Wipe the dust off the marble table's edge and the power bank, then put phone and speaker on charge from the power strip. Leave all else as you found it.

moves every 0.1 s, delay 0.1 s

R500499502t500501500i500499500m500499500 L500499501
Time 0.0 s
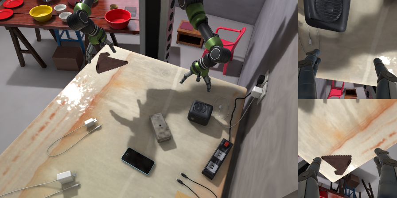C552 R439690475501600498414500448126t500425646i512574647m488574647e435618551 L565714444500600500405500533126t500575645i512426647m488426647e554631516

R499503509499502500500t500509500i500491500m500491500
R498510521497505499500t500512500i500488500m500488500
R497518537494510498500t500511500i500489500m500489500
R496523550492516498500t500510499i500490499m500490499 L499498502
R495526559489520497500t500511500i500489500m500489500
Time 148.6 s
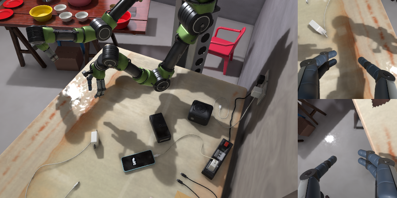C552 R360710495512597522573507432052t500465645i512534646m488534647e434680519 L434709426474590464431509572052t500535645i512466647m488467647e518717456

R514455438486494514500 L501488448488458504500
R518456439486494513500 L503495449487459506500
R522455440486495512500 L504506450484460508500
R525454442485495511500 L506518450483463510500
R528454444485495511500 L506533453482468510500
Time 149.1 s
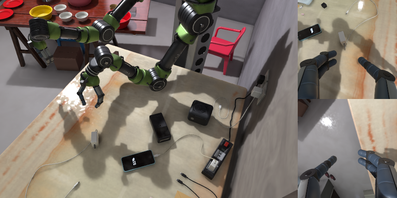C552 R365693470492600505576509436052t500465645i512534646m488534647e440676509 L434705405497583444403511522052t500535645i512466647m488467647e513715454

R530454446485495510500 L506544458484475510500
R533453448485495509500 L505547467488484507500
R535453450485495508500 L504543476
R537452452486495508500 L503530486
R538451453486495507500
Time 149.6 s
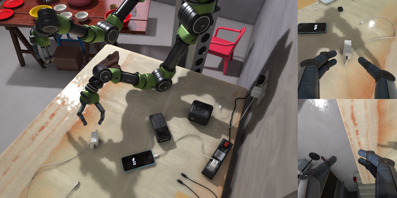C552 R377673445478596482580507440052t500465645i512534646m488534647e446672500 L436721388509572431401501487052t500535645i512466647m488467647e520718457

R540451455486495507500
R541451456486495506500 L501502500499500500500
R541450457487495505500
R539451459488495504500
R535456465490496503500
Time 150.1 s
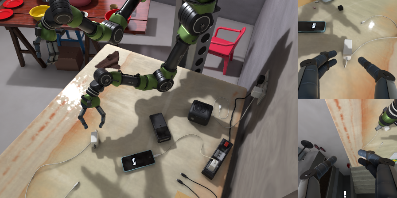C552 R391655428472589465583504444052t500465645i512534646m488534647e454665491 L436724386509571430401500487052t500535645i512466647m488467647e522719457

R528464472491497503500
R518477483
R510487492
R504495498
hold
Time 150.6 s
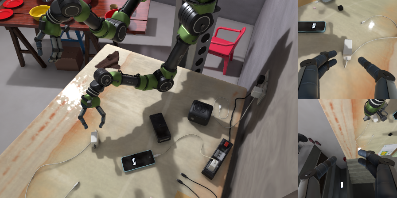C552 R400642417470584455585502447052t500465645i512534646m488534647e459658485 L436724386509571430401500487052t500535645i512466647m488467647e522719457

hold
hold
hold
R500499503 L500498502
R500499504
hold
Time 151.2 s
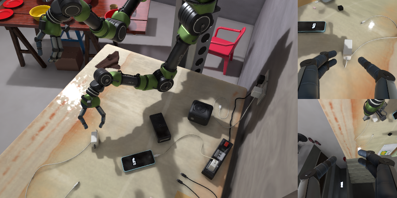C552 R401642417470584455585502447052t500465645i512534646m488534647e459658485 L436724386509571430401500487052t500535645i512466647m488467647e522719457

hold
hold
L501508493
L502517485500501500500
L504523479
L504523478
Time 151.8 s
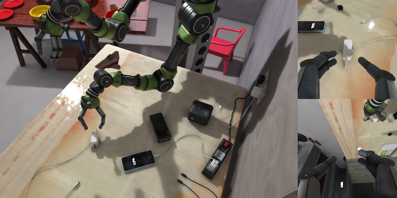C552 R401642417470584455585502447052t500465645i512534646m488534647e459659485 L436725386509571430401500487052t500535645i512466647m488467647e522719457

L504521479
L503519482
L502513488
hold
L501502498
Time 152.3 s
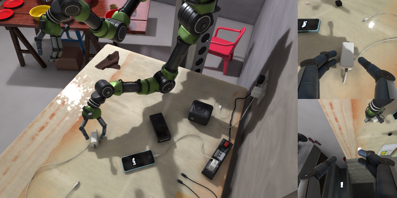C552 R401642417470584455585502447052t500465645i512534646m488534647e459659485 L437734377509571430401500488052t500535645i512466647m488467647e524719455

hold
hold
hold
Lt500496500i500504500m500504500
Lt500495500i500505500m500505500
Li500505500m500505500
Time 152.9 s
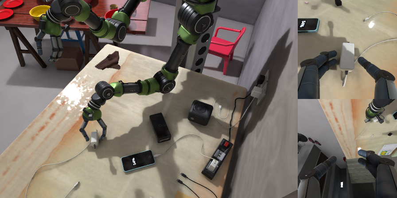C552 R401642417470584455585502447052t500465645i512534646m488534647e459659485 L437735376509571430401500488049t500534645i512467647m488468647e524719455

Lt500495500i500505500m500505500
Lt500495500i500505500m500505500
Lt500495500i500505500m500505500
Lt500495500i500505500m500505500
Lt500495500i500505500m500505500
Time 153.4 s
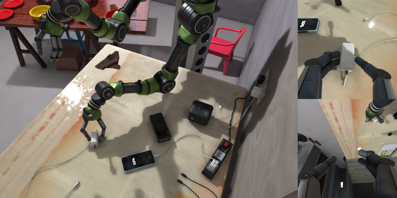C552 R401642417470584455585502447052t500465645i512534646m488534647e459659485 L437735376509571430401500488034t500526645i512475647m488475647e524719455

Lt500495500i500505500m500505500
Lt500495500i500505500m500505500
Lt500498500i500505500m500505500
Lt500495498i500504498m500505498
Lt500484493i500512495m500513495
Lt500473487i500520492m500520491
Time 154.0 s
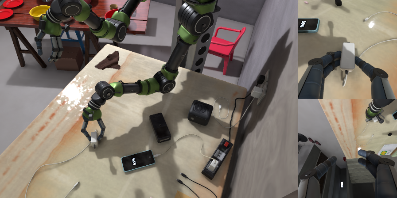C552 R401642417470584455585502447052t500465645i512534646m488534647e459659485 L437735376509571430401500488025t500522646i512480647m488481647e524719455

L500497501t500472486i500522491m500522491
L500490501
L500483501
L500478501t500474488
L501478502
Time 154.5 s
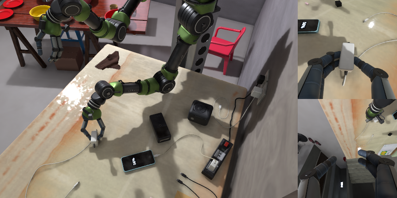C552 R401642417470584455585502447052t500465645i512534646m488534647e459659485 L437733376509571430401500488021t500519644i512480646m488481646e524719454

L501483502
hold
L500494501
L500497501
hold
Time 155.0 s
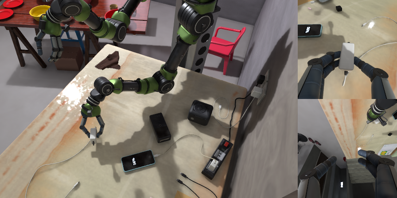C552 R401642417470584455585502447052t500465645i512534646m488534647e459659485 L437727376509571430401500488021t500519644i512480646m488481646e522718454

hold
L501498501
R500494502e499494500 L501494501e499495500
R500487502e499487500 L500486501e499488500
R500477502e498477500 L500477501e499480499
R501469502e498470499 L500469502e498474499
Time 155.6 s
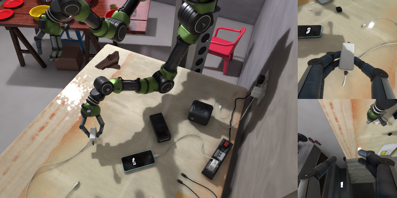C552 R400641417470584455585502447052t500465645i512534646m488534647e459657485 L437726376509571430401500488021t500519644i512480646m488481646e522717454

R501466502e498467499 L501466502e498471499
R501467502e499467499 L501466502e498470499
R501468502e499468500 L501468501e499470499
R501470502e499469500 L500469501m500523490e499470499
R501472502e499471501 L500471501e500470500
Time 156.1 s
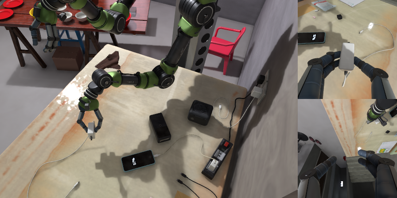C552 R401630417470584455585502447052t500465645i512534646m488534647e459645485 L437715376509571430401500488021t500519644i512480646m488481646e522707453

R501478502e499476502 L500477501e501472500
R500486502
hold
hold
hold
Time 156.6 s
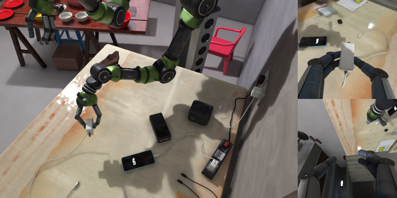C552 R401621417470584455585502447052t500465645i512534646m488534647e459638486 L437706376509571430401500488021t500519644i512480646m488481646e522697454

hold
hold
L502497501499500500500
L511495497496502496500
L523493492493504492500
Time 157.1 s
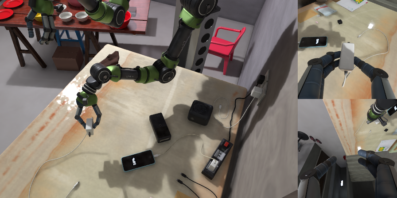C552 R400621417470584455585502447052t500465645i512534646m488534647e459637486 L437706376509571430401500488021t500519644i512480646m488481646e522697454

L538490485488507485500
L549487479484509479500
L556486474480512472500
L560485470478514466500
L560485469476516462500
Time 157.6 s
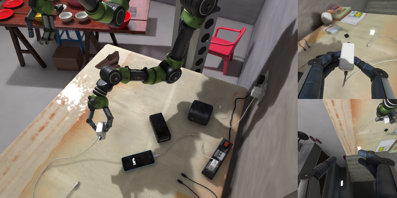C552 R400621417470584455585502447052t500465645i512534646m488534647e459637486 L454702367515553416403523497021t500519644i512480646m488481646e530700456

L559485470476517460500
L558485473477519458500
L557486476478519457500t500475489i500523491
R501499502 L556486480480520457500
L555487483481520456500
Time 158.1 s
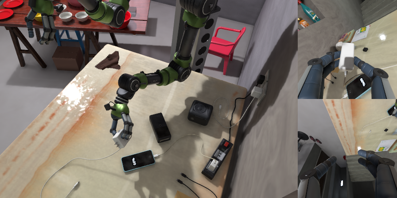C552 R400621417470584455585502447052t500465645i512534646m488534647e459637486 L477696355511515402430571503021t500519644i512480646m488481646e544703461

L555487486483520456500
L555487489484520455500
L556487492485520455500
L556487495487521454500
L558487498488521454500
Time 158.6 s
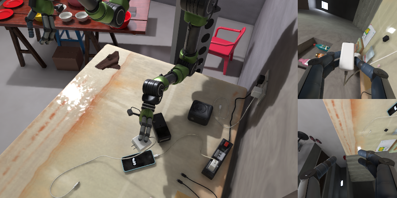C552 R401621417470584455585502447052t500465645i512534646m488534647e459637486 L496691349487494401477597497021t500519644i512480646m488481646e555704472

L559486500490521454500
L560486503491520454500
L561485506492520453500
L562484508493521453500
L564484511495521453500
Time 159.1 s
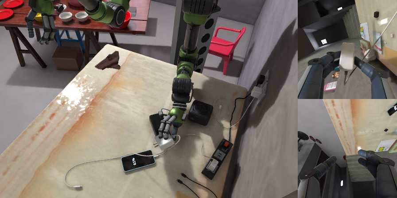C552 R401621417470584455585502447052t500465645i512534646m488534647e459637486 L521685348453500412540589479021t500519644i512480646m488481646e556703479

L566484513497521453500
L568483515498520453500
L570483517499520453500
L571482519500519455500
L571482520502518457500
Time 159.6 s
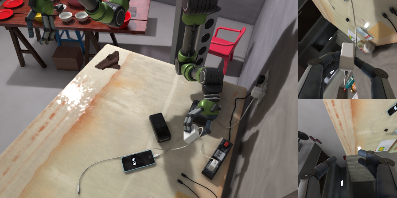C552 R400621417470584455585502447052t500465645i512534646m488534647e459637486 L544680353440528425574554460021t500519644i512480646m488481646e553704472

L571482519503517460500
L569483518504515463500
L565484516504513467500
L554486513503511474500
L542489510503508481500
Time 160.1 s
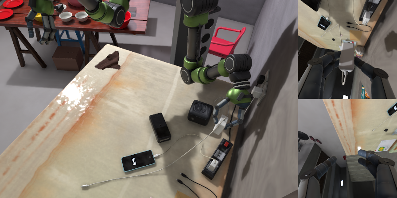C552 R401621417470584455585502447052t500465645i512534646m488534647e459637486 L574674360450563441581510442021t500519644i512480646m488481646e561703455

L526492506502505488500
L514495504
hold
hold
hold
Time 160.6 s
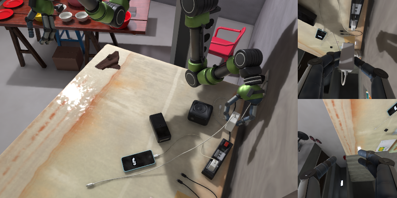C552 R400621417470584455585502447052t500465645i512534646m488534647e459637486 L583672361455570445578500437021t500519644i512480646m488481646e566701449

hold
hold
hold
L500499501
hold
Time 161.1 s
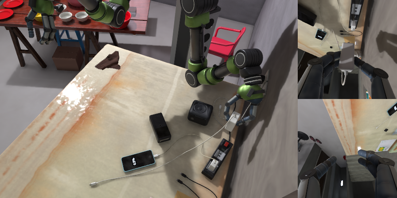C552 R401621417470584455585502447052t500465645i512534646m488534647e459637486 L583672361455571445578500437021t500519644i512480646m488481646e566701449

Lt500475489m500524489
hold
hold
hold
hold
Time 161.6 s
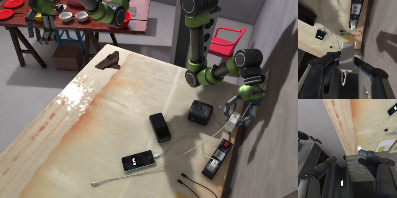C552 R401621417470584455585502447052t500465645i512534646m488534647e459637486 L583672361455571445578500437021t500520644i512480646m488481646e566701449

hold
hold
hold
hold
hold
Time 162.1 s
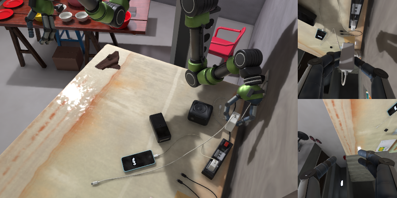C552 R401621417470584455585502447052t500465645i512534646m488534647e459637486 L583672361455571445578500437021t500520644i512480646m488481646e566701449

hold
hold
hold
hold
hold
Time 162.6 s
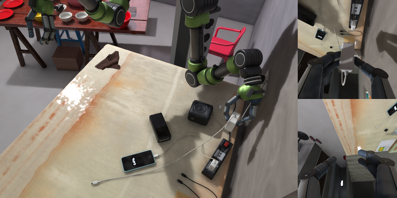C552 R401621417470584455585502447052t500465645i512534646m488534647e459637486 L583672361455571445578500437021t500520644i512480646m488481646e566701449

hold
hold
hold
hold
hold
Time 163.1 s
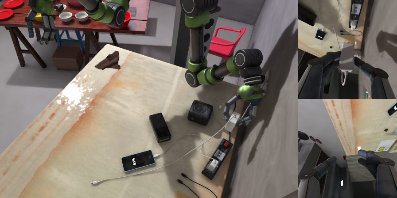C552 R401621417470584455585502447052t500465645i512534646m488534647e459637486 L583672361455571445578500437021t500520644i512480646m488481646e566701449

hold
hold
hold
hold
hold
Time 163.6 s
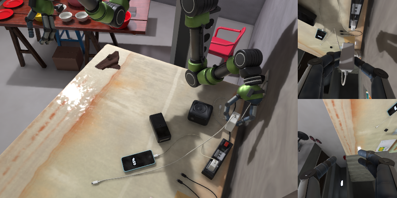C552 R401621417470584455585502447052t500465645i512534646m488534647e459637486 L583672361455571445578500437021t500520644i512480646m488481646e566701449

hold
hold
L499513503
L498529504
L496547505
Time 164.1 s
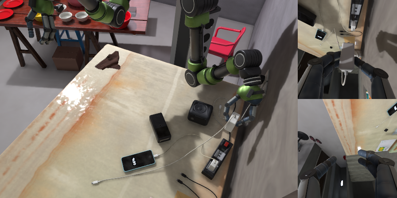C552 R401621417470584455585502447052t500465645i512534646m488534647e459637486 L582674361455571445578500437021t500520644i512480646m488481646e566701449

L495557504
L498562502
L502561498
L509557492
R501499501 L514553487
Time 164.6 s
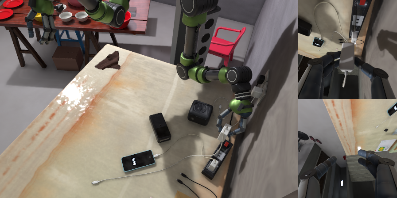C552 R400621417470584455585502447052t500465645i512534646m488534647e459637486 L582697361455571445578501437021t500520644i512480646m488481646e557704464

L515547486t500476490i500523490
L513543488
L509537493
L505531497
L502521500
